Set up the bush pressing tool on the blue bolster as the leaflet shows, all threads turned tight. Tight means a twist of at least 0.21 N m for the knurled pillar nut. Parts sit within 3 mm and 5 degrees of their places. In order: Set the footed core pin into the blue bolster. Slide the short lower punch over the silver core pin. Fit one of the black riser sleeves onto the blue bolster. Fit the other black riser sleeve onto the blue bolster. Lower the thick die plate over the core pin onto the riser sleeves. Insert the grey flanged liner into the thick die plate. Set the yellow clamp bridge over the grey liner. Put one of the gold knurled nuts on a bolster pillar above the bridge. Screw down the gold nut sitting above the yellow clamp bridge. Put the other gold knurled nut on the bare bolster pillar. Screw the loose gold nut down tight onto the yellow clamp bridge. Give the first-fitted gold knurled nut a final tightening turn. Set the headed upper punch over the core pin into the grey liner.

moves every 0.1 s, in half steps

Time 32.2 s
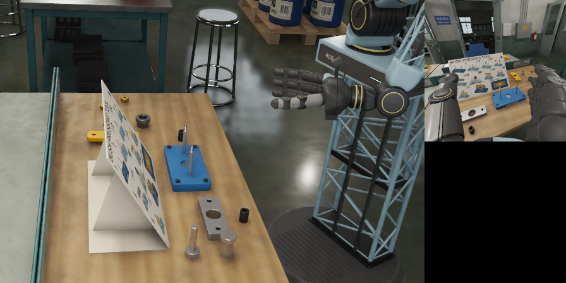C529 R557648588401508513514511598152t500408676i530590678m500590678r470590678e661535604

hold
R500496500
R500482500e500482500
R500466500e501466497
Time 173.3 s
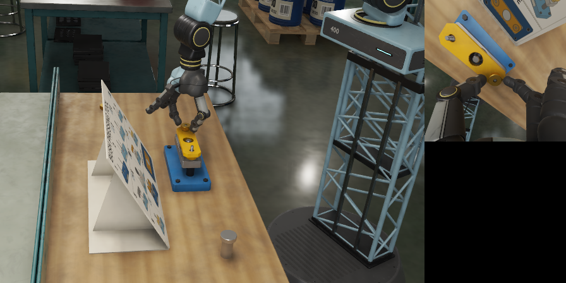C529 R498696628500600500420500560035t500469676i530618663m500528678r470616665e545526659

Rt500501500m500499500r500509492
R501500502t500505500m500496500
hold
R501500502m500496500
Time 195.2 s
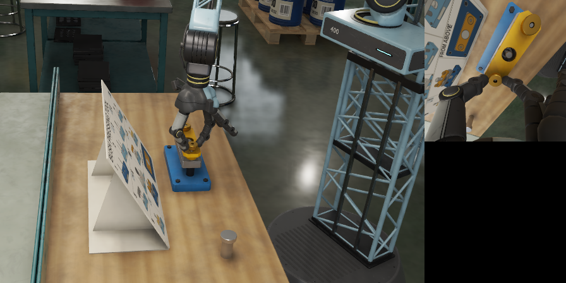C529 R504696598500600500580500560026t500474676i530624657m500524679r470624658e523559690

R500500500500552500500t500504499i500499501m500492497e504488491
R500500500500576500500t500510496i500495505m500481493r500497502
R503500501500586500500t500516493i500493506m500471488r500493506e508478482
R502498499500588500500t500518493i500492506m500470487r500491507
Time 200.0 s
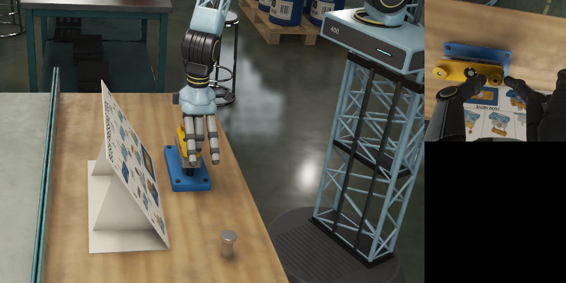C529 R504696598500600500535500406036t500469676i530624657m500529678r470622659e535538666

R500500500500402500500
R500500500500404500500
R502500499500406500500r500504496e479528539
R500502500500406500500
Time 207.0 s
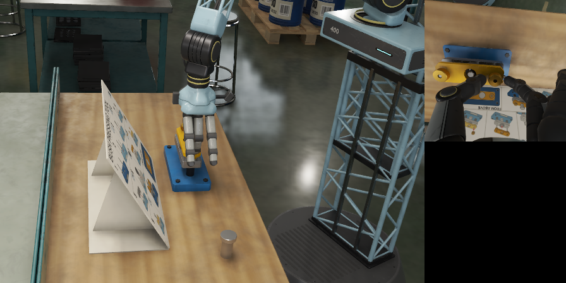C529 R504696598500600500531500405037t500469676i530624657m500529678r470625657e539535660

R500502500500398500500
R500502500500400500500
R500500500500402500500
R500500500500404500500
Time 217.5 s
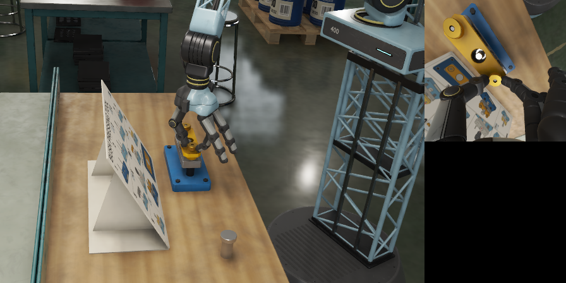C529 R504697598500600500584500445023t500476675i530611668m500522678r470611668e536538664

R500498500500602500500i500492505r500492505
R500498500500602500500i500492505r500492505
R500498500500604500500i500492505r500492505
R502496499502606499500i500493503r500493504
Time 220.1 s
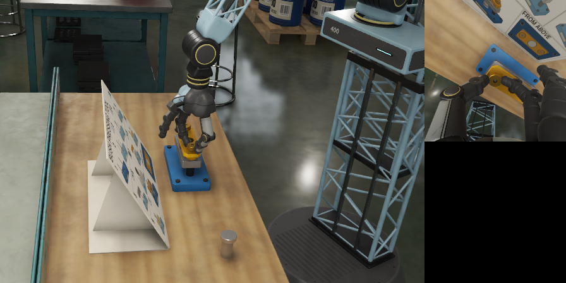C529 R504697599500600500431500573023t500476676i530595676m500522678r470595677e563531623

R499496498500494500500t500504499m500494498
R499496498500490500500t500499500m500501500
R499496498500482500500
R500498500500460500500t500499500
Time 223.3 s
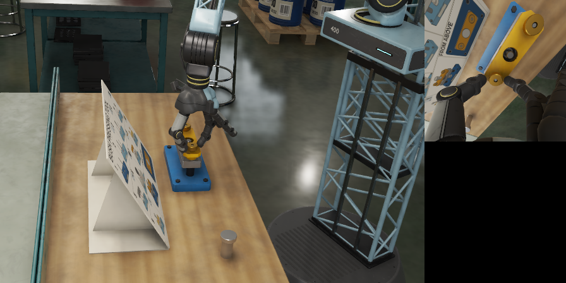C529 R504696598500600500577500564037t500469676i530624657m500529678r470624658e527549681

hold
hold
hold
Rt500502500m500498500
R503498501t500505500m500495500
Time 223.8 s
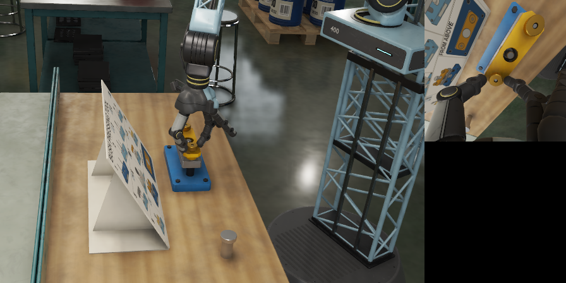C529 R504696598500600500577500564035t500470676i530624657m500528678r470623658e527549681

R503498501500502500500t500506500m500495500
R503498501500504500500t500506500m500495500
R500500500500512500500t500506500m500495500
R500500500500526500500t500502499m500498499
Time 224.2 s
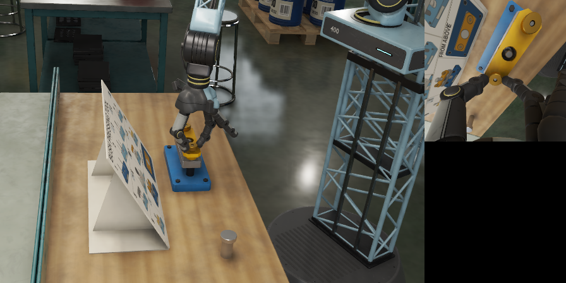C529 R504696598500600500581500559026t500475677i530624657m500524679r470623658e527549680

R500500500500554500500t500508497i500497503m500488496r500499500
R501500502500578500500t500515494i500493506m500477491r500496503
R500500500500592500500t500520492i500493506m500471487r500493506e516476468
R500498500500596500500i500492506m500472488r500493505
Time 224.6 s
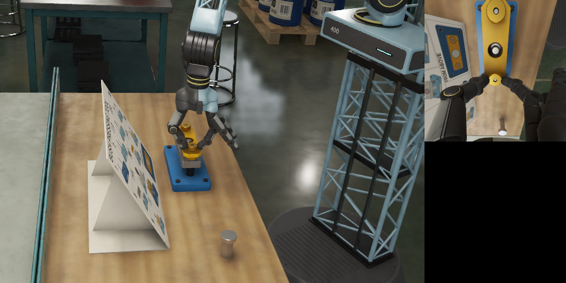C529 R504696598500600500600500506023t500476676i530618663m500522678r470615665e530544675

R501498502500596500500t500520492i500492506m500472488r500495504
R501498502500596500500i500492506r500495503
R503498501502598499500i500492505r500494504
R503498501502600499500i500492505
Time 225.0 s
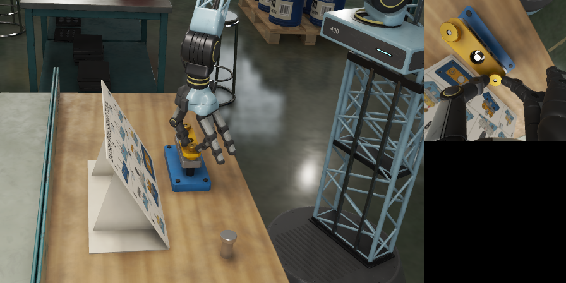C529 R504696598500600500580500440023t500476676i530608670m500522678r470608670e534539666

R502498499500600500500i500493504r500494503
R503498501500602500500i500492504e522480462
R503498501500604500500r500496502
R503498501500606500500i500494503r500494503
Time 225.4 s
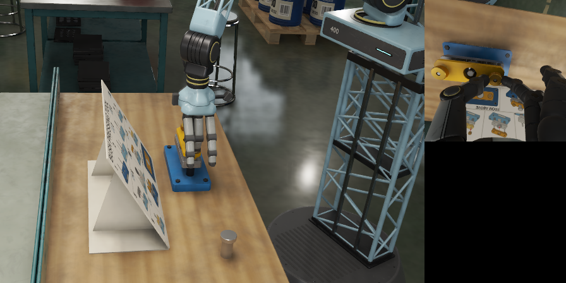C529 R504696598500600500517500401023t500476676i530600674m500522678r470602673e539535658

R503498501500606500500i500494503r500494503
R503496498500606500500
R502498499500606500500r500496501
R503498498502606499500
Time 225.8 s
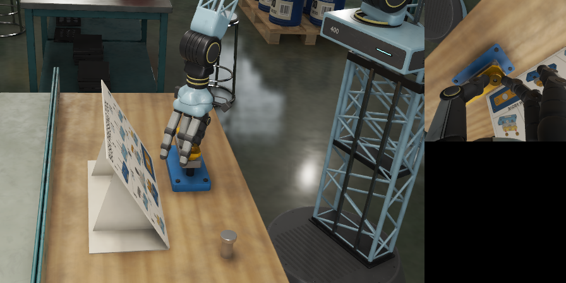C529 R504696598500600500443500418023t500476676i530595676m500522678r470596676e546531648

R503496498502606499500
R502496499500606500500
R502496499500606500500
R502496499500606500500
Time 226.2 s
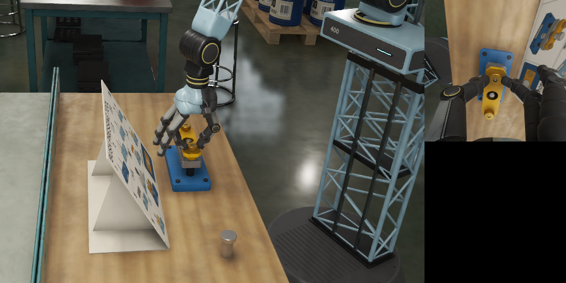C529 R504696599500600500404500472023t500476676i530595676m500522678r470595676e552530638

R502496499500606500500
R501496497500606500500
R501496497500602500500
R501496497500588500500
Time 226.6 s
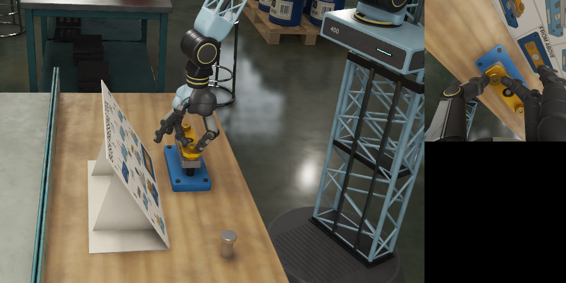C529 R504696599500600499415501553023t500476675i530595676m500522678r470595676e558530629

R501496497500566500500
R499496498500534500500
hold
hold
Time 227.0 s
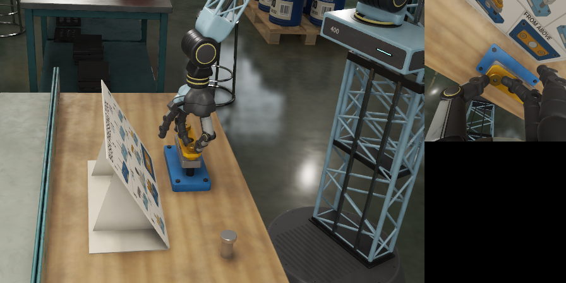C529 R504696598500600499430501571023t500476676i530595676m500522678r470595676e561530625

hold
Rt500515495m500476491
Rt500506498m500491497
R500496500500492500500t500499500m500500501
R500496500500482500500m500501500
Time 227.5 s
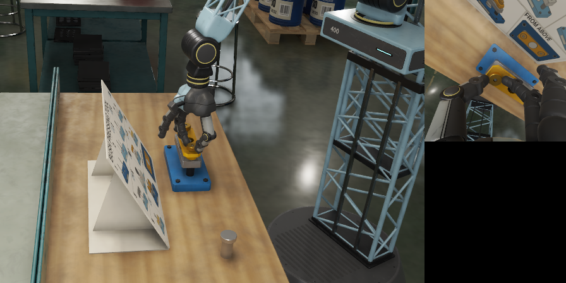C529 R504696598500600500427500569026t500475676i530595676m500524679r470595676e561530625

R500498500500460500500t500499500e487496521
R500500500500438500500m500500499
R500502500500414500500t500498499i500502499m500502499r500502499
R502500499500396500500t500495499m500504499
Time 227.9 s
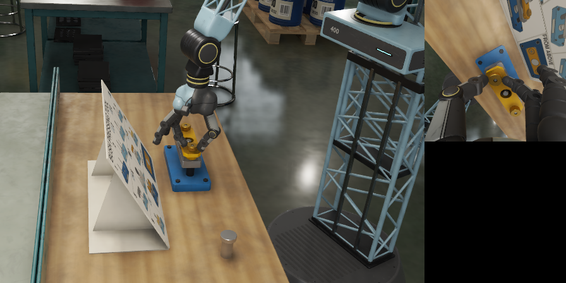C529 R504696598500600500403500525029t500473676i530595676m500526678r470596675e558530630

R501500502500388500500m500504500
R499500503500388500500t500497500i500510495m500502500r500510495
R500500500499388498500i500517490r500515492
R500500500499388498500i500521486r500521487
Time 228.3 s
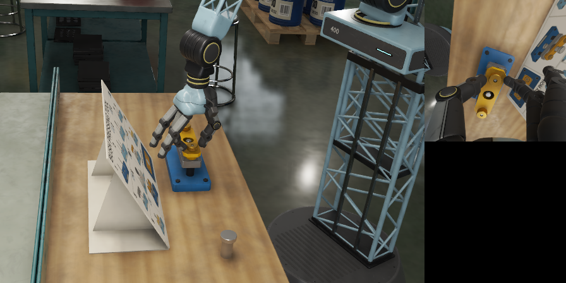C529 R504696598500600500416500446035t500470675i530608669m500528678r470607669e551530640

R501500502500388500500i500516489r500517488e464510554
R501500502500388500500i500512491r500512491
R500500500500388500500i500507494r500507495
R499500498500388500500r500504497
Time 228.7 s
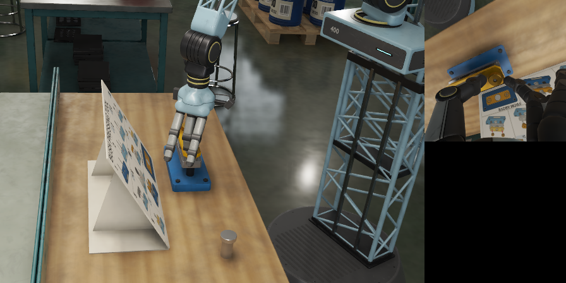C529 R504696598500600501472500404035t500470675i530622659m500528678r470623658e544532650

R500500500499390498500i500502498
R500500500499394498500
R499500503500396500500r500503497
R502500499500398500500i500501500
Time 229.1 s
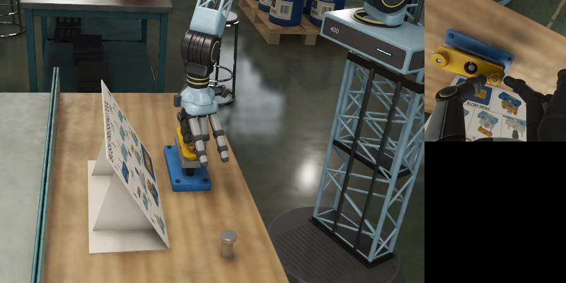C529 R504696598500600501557501418035t500470675i530624657m500528678r470621660e538536660

R502502499500400500500
R500500500500402500500
R501500502499404498500e474528549
R500500500499406498500
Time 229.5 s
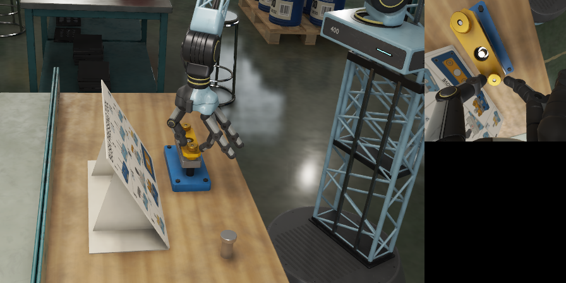C529 R504696598500600500597500475035t500470675i530625657m500528678r470622660e533541669

R498500501498406501500r500504496
R500500500498406501500e479528541
R502500499500408500500e474540549
R500502500500422500500r500503497
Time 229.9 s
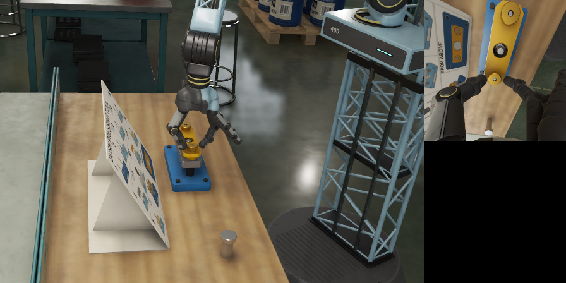C529 R504696598500600500591500541035t500470675i530625657m500528678r470622660e528547679

R498502501500442500500
R502502499500464500500
R502502499500478500500
R500502500500488500500r500503497
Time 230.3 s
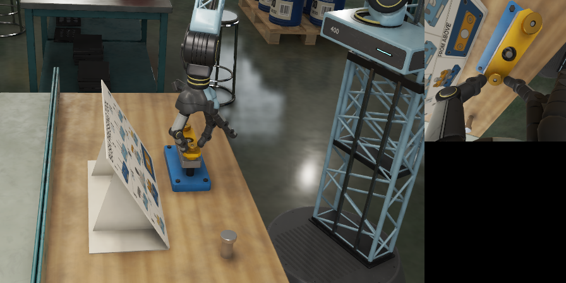C529 R504697598500600500579500562035t500470675i530625657m500528678r470621660e526551682

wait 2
R500500500500500500500r500503497
hold
Rr500503497
Rt500499500r500506495
Rt500502500m500497500
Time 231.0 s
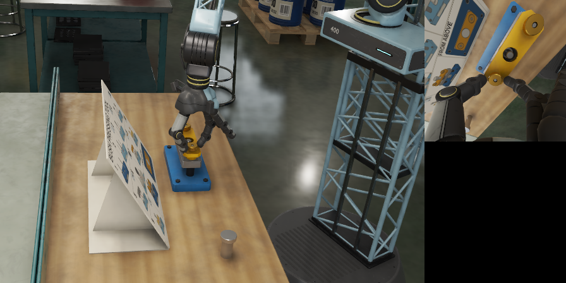C529 R504697598500600500577500564036t500470675i530625657m500528678r470619662e526551682

Rt500504500m500496500
R499500503m500496500
R499500503500502500500m500496500
R500500500500510500500t500503501m500496500
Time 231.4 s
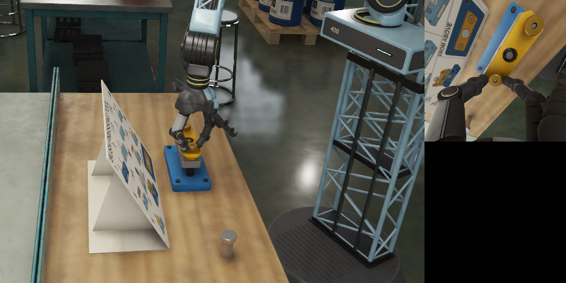C529 R504697598500600500577500563029t500473675i530625657m500525678r470624658e526551682

R500500500500520500500t500499501m500499500
R500500500500542500500t500508497i500497502m500486495r500499501e512476473
R500500500500568500500t500518493i500494505m500472488r500495504e521462456
R499498498500588500500t500524490i500493506m500465483r500491507
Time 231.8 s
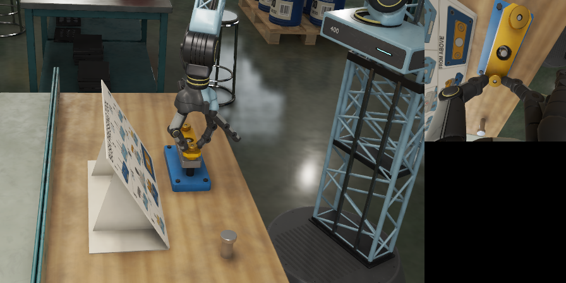C529 R504697599500600500593500538024t500475675i530622659m500522677r470622659e529546677

R499498498500594500500t500522491i500492506r500492507
R499496498500596500500t500523491i500492506m500465484r500492506
R499496498500598500500i500492506r500492506
R499496498500600500500i500492505r500492505
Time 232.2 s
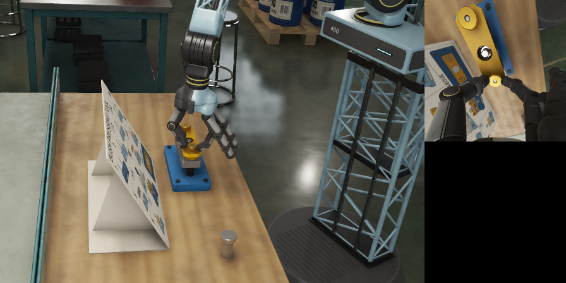C529 R504697598500600500595500469022t500476675i530612667m500522677r470612667e533540668

R500496500500600500500i500492505m500465483r500492505
R499498498501600502500i500492505r500494504
R499498498501602502500i500492505r500494503
R500496500500604500500e525482459
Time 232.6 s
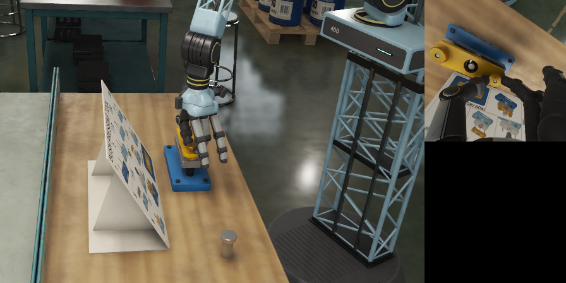C529 R504697598500600500550500413022t500476675i530603673m500521677r470603673e539535658

R498498501500602500500
R498498501502598499500i500498501r500496502
R498496501502592499500r500495502
R498496501500586500500
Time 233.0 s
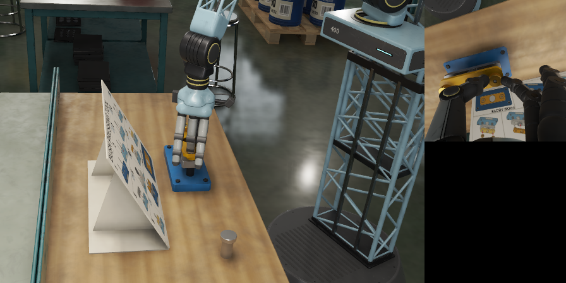C529 R504697598501600500480500402022t500476675i530599675m500521677r470598675e544533650

R498496501500578500500
R500498500502572499500
R500498500502566499500
R500496500501560502500
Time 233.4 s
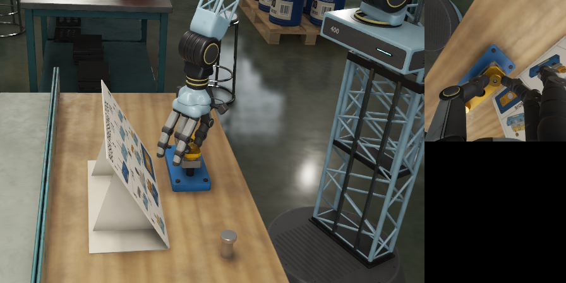C529 R504697598501600500433500426022t500476675i530599675m500521677r470595676e548531643

R501496502501556502500
R500496500500552500500
R500498500502546499500
R500498500502542499500
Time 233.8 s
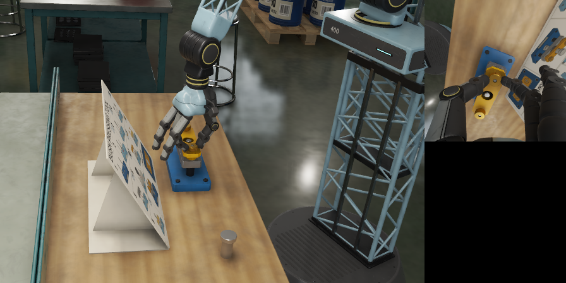C529 R503697598500600500411500455023t500476675i530599675m500521677r470595676e551530638

R500498500500540500500
R500496500500538500500
R500496500500532500500
R502498499500522500500
